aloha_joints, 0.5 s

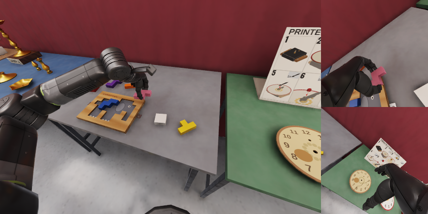R joints 31 113 32 115 -66 89 -145, 366 -345 1093, 0 0 -100, 100 0 0, 96, tips 15 -12 123, 21 106 124, 4 106 125, -13 107 122, -28 104 102. L joints 97 55 -72 109 59 -82 57, 584 255 839, -1 -1 -100, -99 -10 1, 44, tips 14 -17 124, 23 -76 125, 6 -76 125, -10 -43 56, -22 -42 51. Torso joints 129. Base. Head 17 33. Camera 204 26 1198, 63 25 -73, 29 -95 -8
[1.687, 0.966, -1.249, 1.894, 1.025, -1.438, 0.997, 0.46, 0.014, -0.017, 0.124, 0.023, -0.076, 0.125, 0.006, -0.076, 0.125, -0.010, -0.043, 0.056, -0.022, -0.042, 0.051, 0.544, 1.978, 0.561, 2.003, -1.149, 1.562, -2.527, 1.00, 0.015, -0.012, 0.123, 0.021, 0.106, 0.124, 0.004, 0.106, 0.125, -0.013, 0.107, 0.122, -0.028, 0.104, 0.102, 0.129, 0.000, 0.000, 0.000, 0.302, 0.580]

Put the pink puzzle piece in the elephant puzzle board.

[1.612, 1.313, -1.178, 1.815, 1.263, -1.207, 0.525, 0.31, 0.015, -0.035, 0.121, 0.023, -0.067, 0.124, 0.006, -0.067, 0.123, -0.011, -0.043, 0.056, -0.022, -0.042, 0.051, 0.540, 1.979, 0.559, 2.004, -1.151, 1.558, -2.527, 1.00, 0.015, -0.012, 0.123, 0.021, 0.106, 0.124, 0.004, 0.106, 0.125, -0.013, 0.107, 0.122, -0.028, 0.104, 0.102, 0.129, 0.000, 0.000, 0.000, 0.301, 0.580]
